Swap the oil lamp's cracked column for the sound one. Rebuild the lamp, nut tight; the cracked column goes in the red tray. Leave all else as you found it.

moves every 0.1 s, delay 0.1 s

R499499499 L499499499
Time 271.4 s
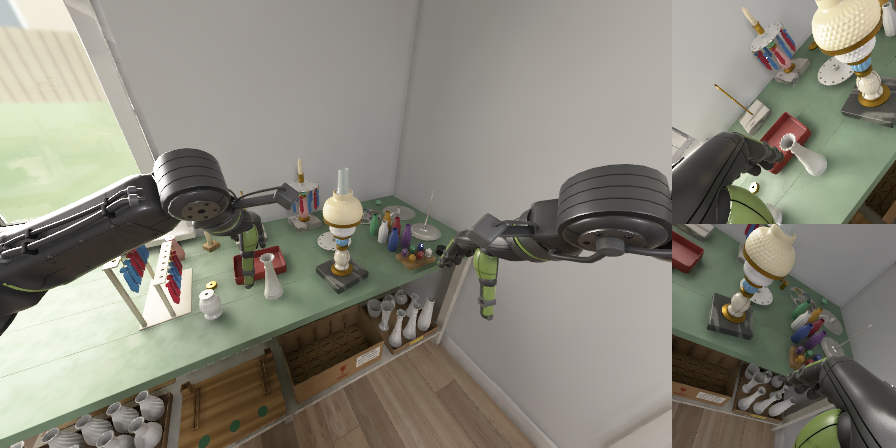C530 R555571321500600501487499599096t515488623i521606624m504606625r487607622l472604602e623525254 L458571338499600500513500401096t515512623i521394624m504394625r487393622l472396602e395550287 E492530

R499497499 L499497499
R499491499e500492500 L499491499e500492500
R499482498e500484500 L500483498e500484500
R500475498e500478499 L500476498e500478500
R500472499e499476499 L499472499e501476500
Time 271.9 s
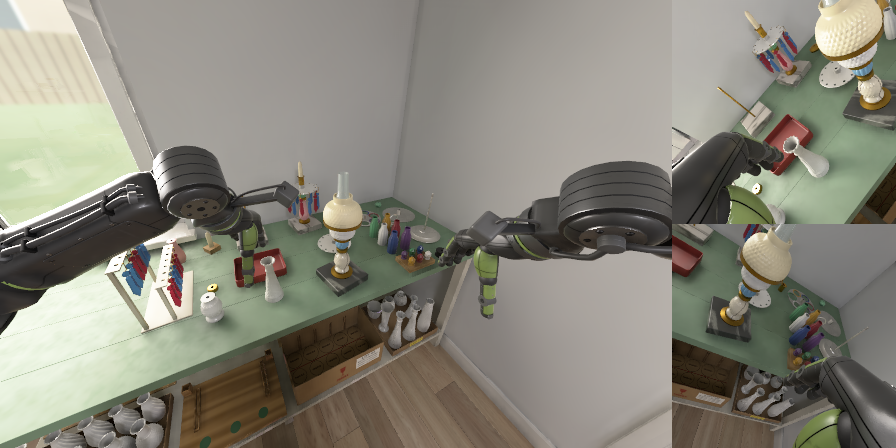C530 R555570321500600501487499599096t515488623i521606624m504606625r487607622l472604602e622524254 L458570337499600500513500401096t515512623i521394624m504394625r487393622l472396602e395549287 E492530

R499475499e499477500 L499474499e500477500
R499477499e500479500 L499477499e500478500
R499479498e500480500 L499480498e500480500
R499479498e500480500 L499479498e500480500
R499480498e500480500 L499480499e500481500
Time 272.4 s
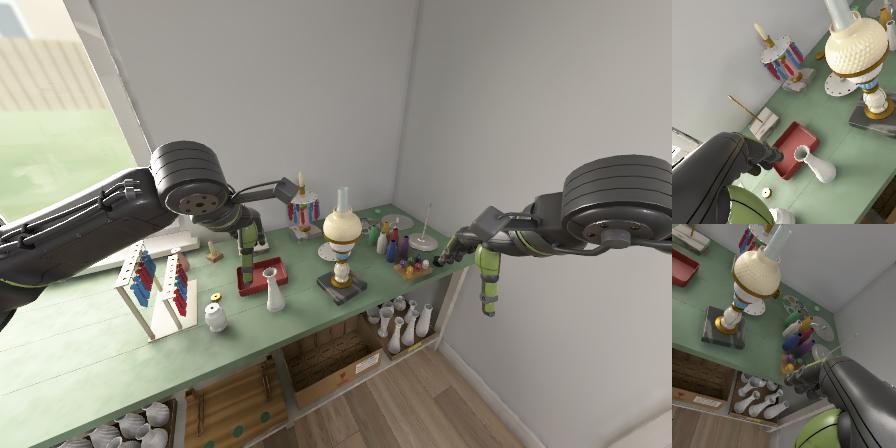C530 R555569321500600501487499599096t515488623i521606624m504606625r487607622l472604602e622524254 L458569337499600500513500401096t515512623i521394624m504394625r487393622l472396602e395548287 E492530

R500480499e500480501 L499480499e500481500
R500482499e501481501 L499482499e499481500
R499487499e501484502 L499487499e499485499
hold
hold
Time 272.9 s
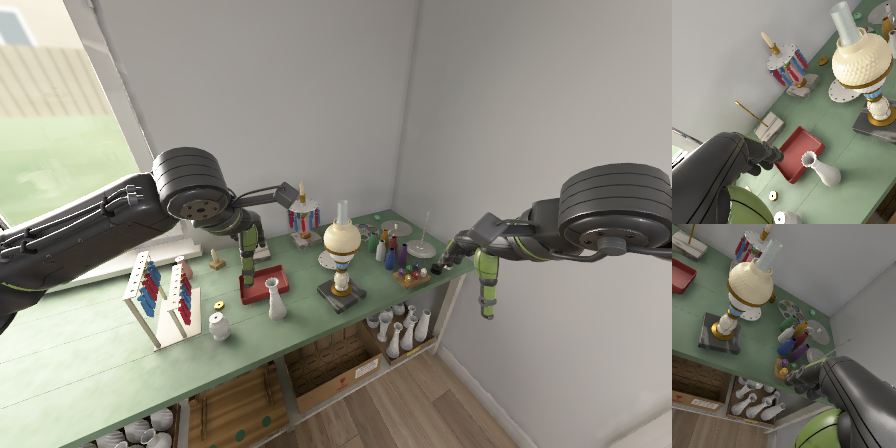C530 R555571321500600501487499599096t515488623i521606624m504606625r487607622l472604602e623525254 L458571337499600500513500401096t515512623i521394624m504394625r487393622l472396602e395550287 E492530

hold
hold
L500498498
hold
Lr500504501
Li501500500m501500500r500524499l501512505
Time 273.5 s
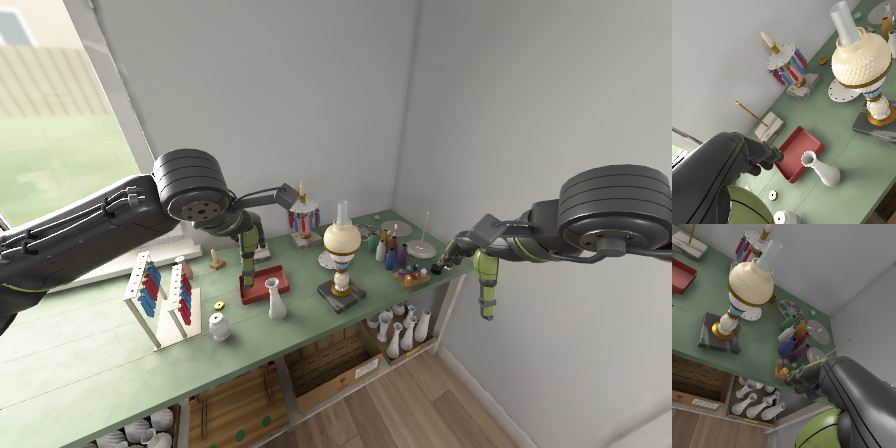C530 R555571321500600501487499599096t515488623i521606624m504606625r487607622l472604602e623525254 L458571337499600500513500401096t515512623i521394624m504394625r487393622l472396602e395550287 E492530

Li502500500m502500500r501558481l505543504
Li502500500r502559455l507563480
Lr502538451l505550456
Lr502511468l503522458
hold
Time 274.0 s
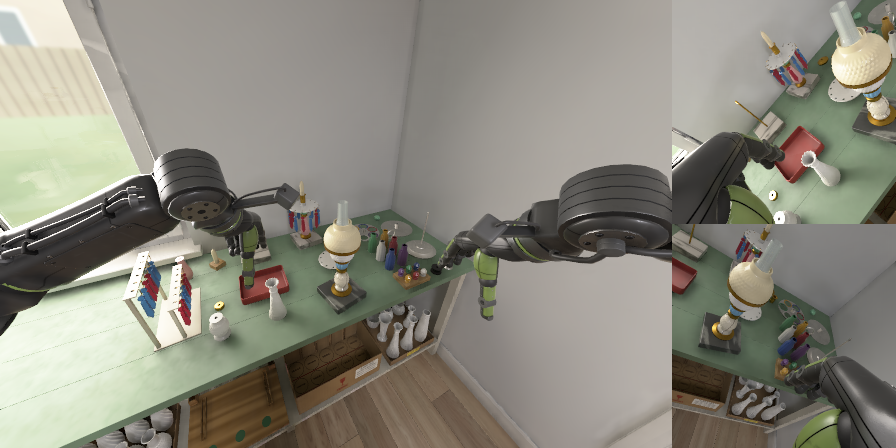C530 R555571321500600501487499599096t515488623i521606624m504606625r487607622l472604602e623525254 L458571337499600500513500401096t515512623i523394624m506394625r489460576l478462575e395550287 E492530

hold
Lr500500498l501500498
Rr500497501 Lr500499495l500499496
Ri501500500m501500500r500476499l501488505 Lr500499496l500499497
Ri502500500m502500500r501442481l505457504 Lr500500498
Ri502500500r502440455l507437480 Lr500500499
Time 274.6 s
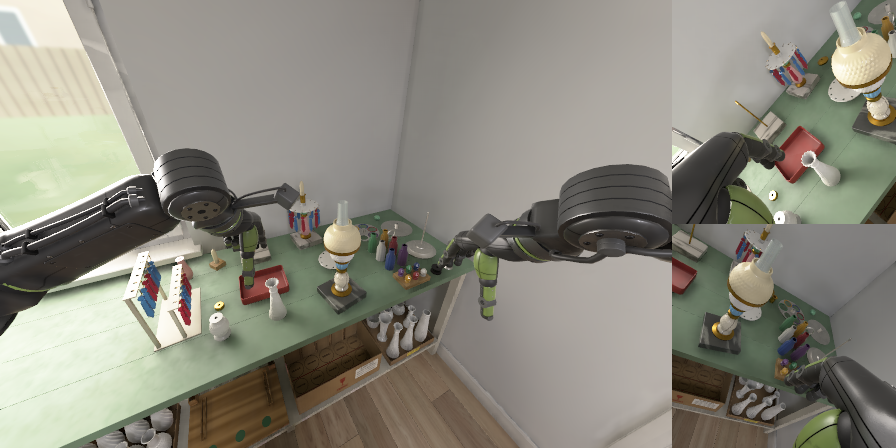C530 R555571321500600501487499599096t515488623i522605624m504606625r487591622l473597606e623525254 L458571337499600500513500401096t515512623i523394624m506394625r490460567l479461560e395550287 E492530

Rr502462451l505450456
Rr501489467l503478458
Rr501499488
hold
Rr501500498l501500498 E502504
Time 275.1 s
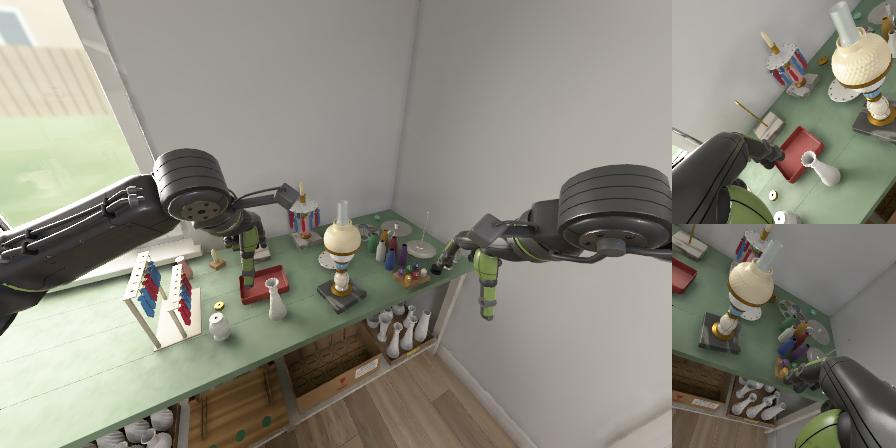C530 R555571321500600501487499599096t515488623i523606624m506606625r490539570l479538564e623525254 L458571337499600500513500401096t515512623i523394624m506394625r490460566l479461560e395550287 E492530

Rr500500498l500500498 E513520
Rr500500498l500500498 E527541
Rr500500498 E535554
Rl500500499 E529545
hold
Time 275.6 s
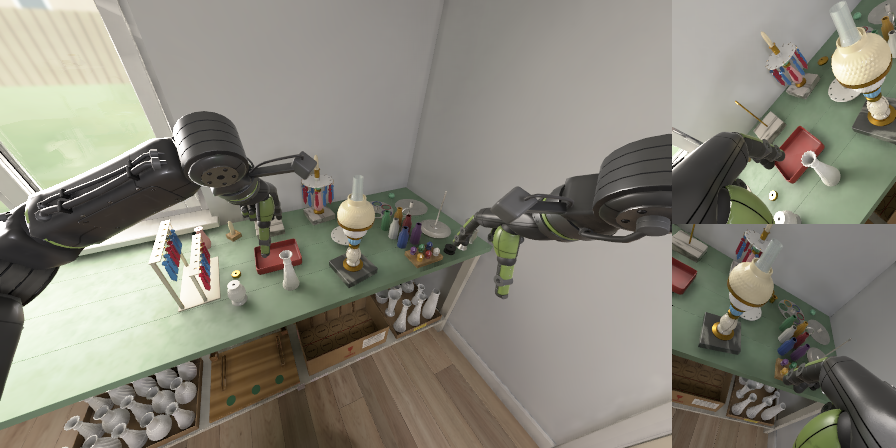C539 R564568316500600501498499600096t515488623i523606624m506606625r490539567l479538561e625521242 L470567342499600500503500400096t515512623i523394624m506394625r490460566l479461560e401546299 E498539

Rr500501499l500501499
hold
hold
hold
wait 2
B503501499
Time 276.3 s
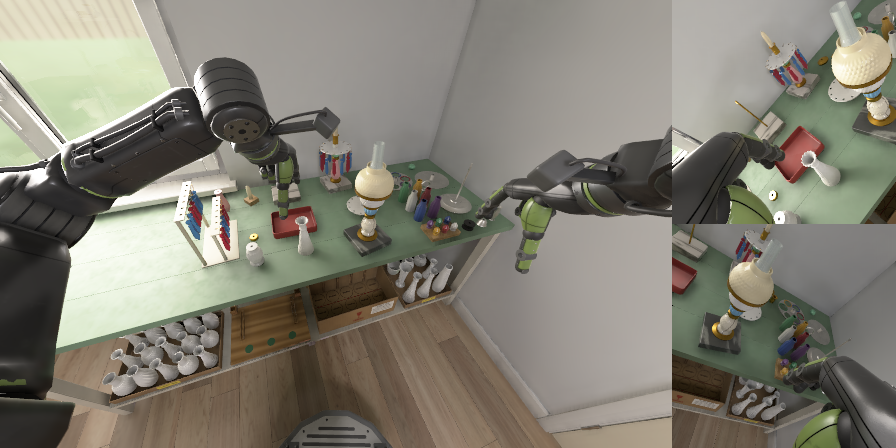C543 R568566314500600501502499600096t515488623i523606624m506606625r490540566l479539560e625520238 L475566344499600500499500400096t515512623i523394624m506394625r490460566l479461560e404545303 E501543

B511503496
B521506491
B531510487
B540512484
B547514482
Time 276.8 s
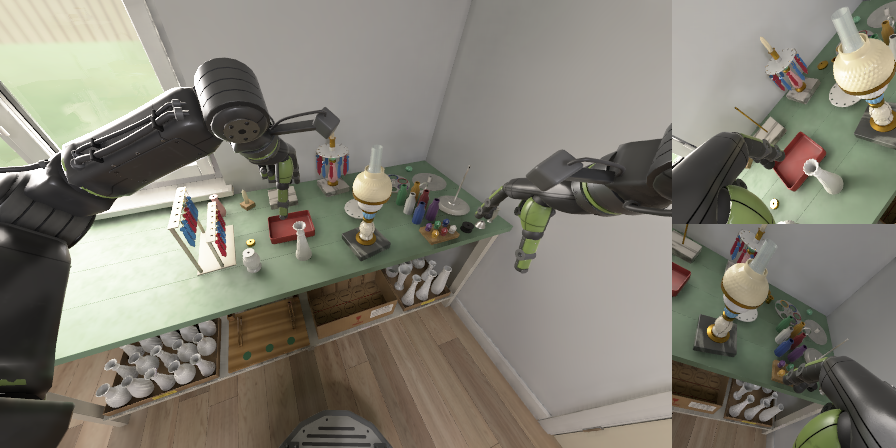C543 R567566315500600501502499600096t515488623i523606624m506606625r490540566l479539560e624520240 L474565345499600501499501400096t515512623i523394624m506394625r490460566l479461560e404545305 E501543

B552515480
B555516478
B556516478
B555516478
B553515479
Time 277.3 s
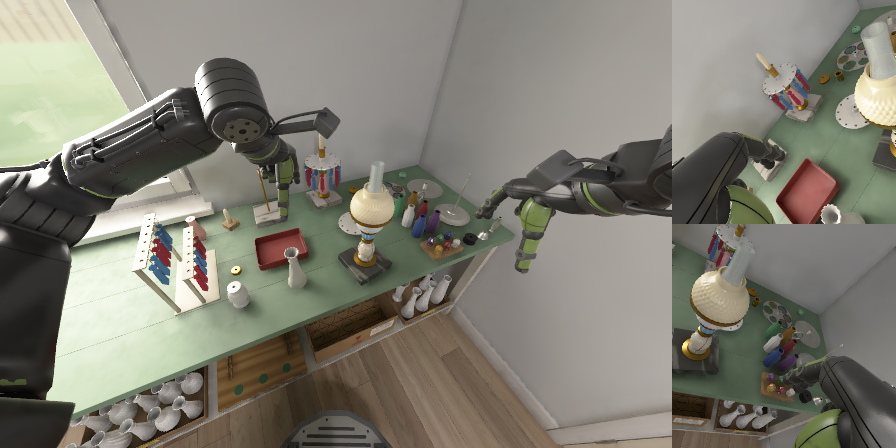C543 R568566314500600501502499600096t515488623i523606624m506606625r490540566l479539560e624520240 L475566344499600500499500400096t515512623i523394624m506394625r490460566l479461560e404545307 E501543

B547513481
B540511484
B532510487
B524507490
B514504494
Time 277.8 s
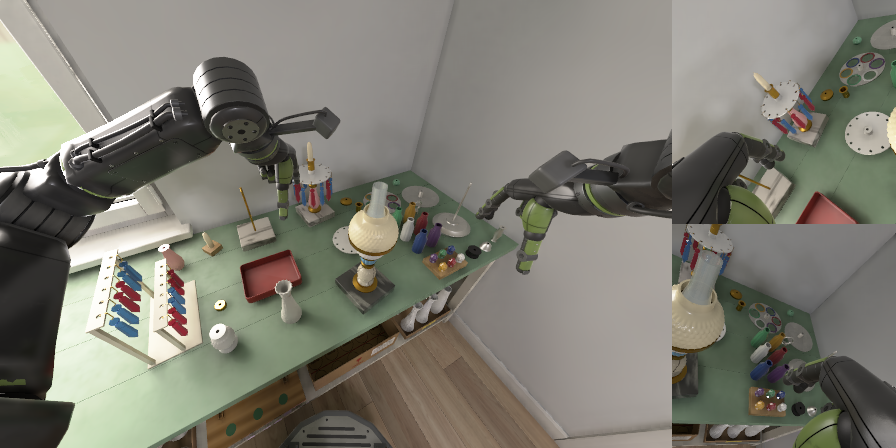C543 R568566313500600500502500600096t515488623i523606624m506606625r490540566l479539560e626520236 L475566343499600500499500400096t515512623i523394624m506394625r490460566l479461560e405544302 E501543

hold
hold
hold
hold
hold
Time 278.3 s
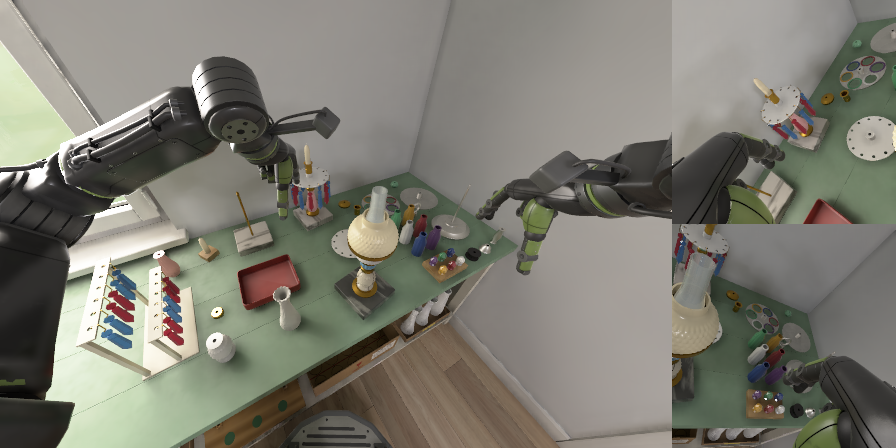C543 R568566314500600501502499600096t515488623i523606624m506606625r490540566l479539560e625520238 L475565344499600500499500400096t515512623i523394624m506394625r490460566l479461560e404545304 E501543

hold
hold
hold
hold
R507501510500502509500 L485493494500507500500t500491501i500512501m500509500
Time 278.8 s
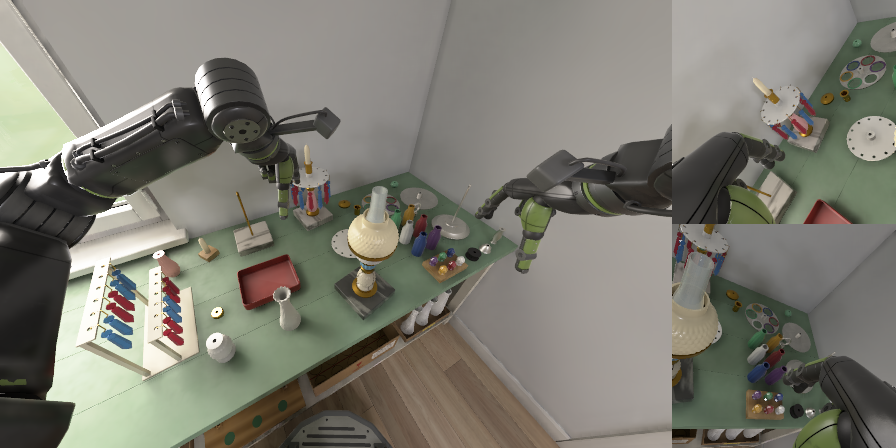C543 R568566314500600501502499600096t515488623i523606624m506606625r490540566l479539560e625520238 L475566344499600500499500400096t515512623i523394624m506394625r490460566l479461560e404545303 E501543

R515504523500504518500 L469487490500514500500t500488501i500515501m500512500
R521507531501505525500 L457482488501519500500t500487501i501513500m500512500
R522508532503506528500 L451479486500522500500t500488500i501511500m500512500
R520512531503508530500 L448477484500523499500t500487500i500512500m500512500
R515515526504508530500 L449477484500523499500t500488500i500512500m500512500
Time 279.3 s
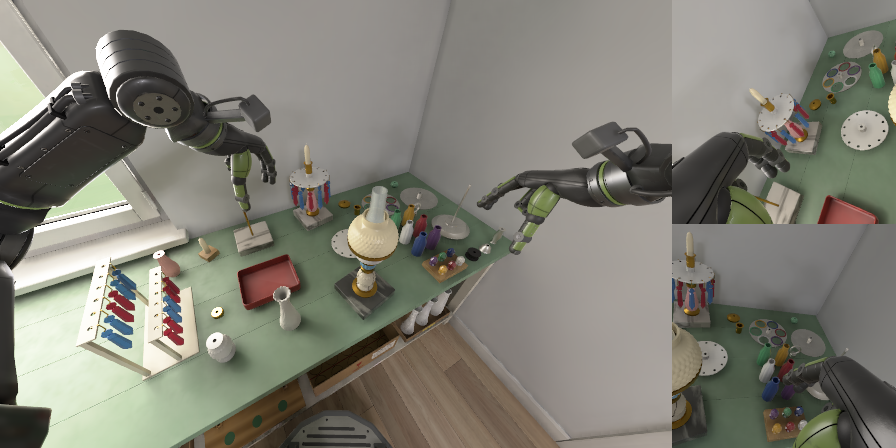C543 R575569326466594503509500600096t515488623i523606624m506606625r490540566l479539560e631538237 L458559339499600500473500404073t515498624i524411625m506408625r490460566l479461560e389546291 E501543

R509519520505507530500 L448478484500524500500t500489500i500505500m500511500
R503522515506507530500 L448478485500524500500t500496500i500504500m500505500
R495527508507507530500e495559486 L449478485500524500500t500497500m500504500
R486532500507507529500e488566482 L449479485500523501500t500498500i500503500
R477538491507507529500e479572475 L451479485500523501500t501485498i499508499m500509498r500500498l500500498
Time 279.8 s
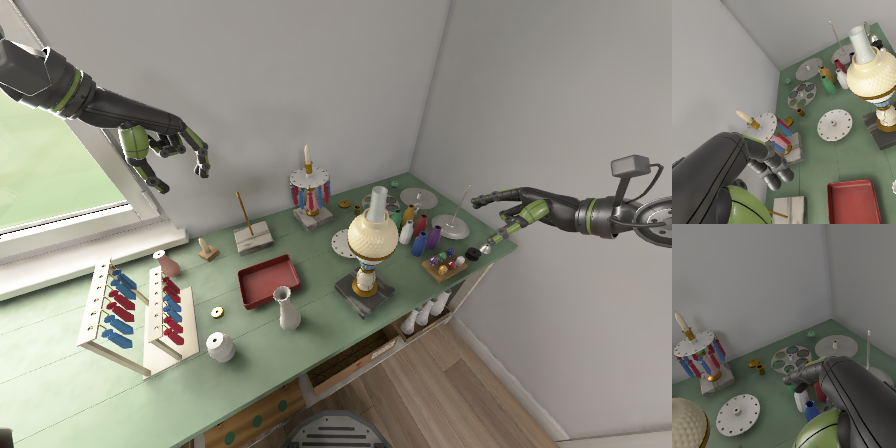C543 R577579337423561518522500598096t515488623i523606624m506606625r490540566l479539560e632566234 L432548332501600500435501424047t515484624i524423625m506422625r490460566l479461560e375549274 E501543

R469541486508507529500 L455480486500521500500t500495499i500503499m500503499r500500499l500500499
R464543487508507526500 L465485489500517500500t500502500i500498500m500499500r500500501
R461542492507505521500 L476489492500512501500r500500501l500500501
R461539499505503514500 L488494496
R463536504503502509500
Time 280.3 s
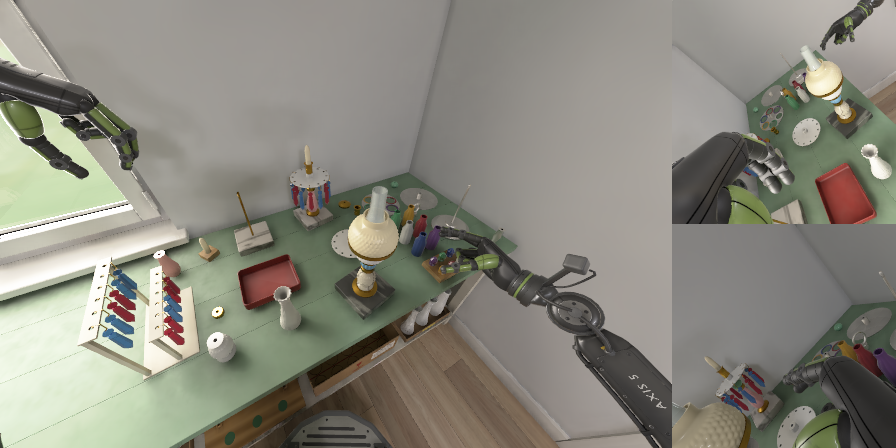C543 R559602334407513534534500594096t515488623i523606624m506606625r490540566l479539560e609609221 L410539326501600501413501451042t515482624i524424625m506424625r490460566l479461559e374547271 E501543

R470526506
R479517505
R491508502500500500500
R498503500 L501499498500501500500
hold
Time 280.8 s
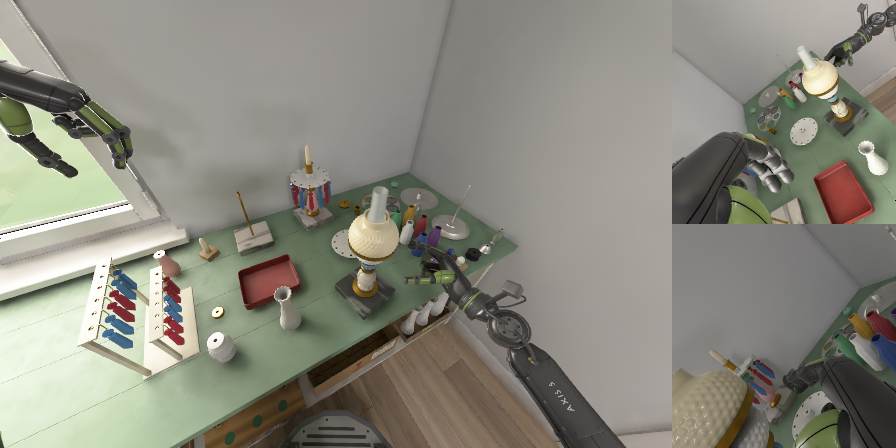C543 R547612336407507536536500593096t515488623i523606624m506606625r490540566l479539560e601617223 L410539326500600500413500451043t515482624i524424625m506424625r490460566l479461560e374547271 E501543

L501499499500500500500
hold
hold
R502498499 L501498498
R502498498
hold
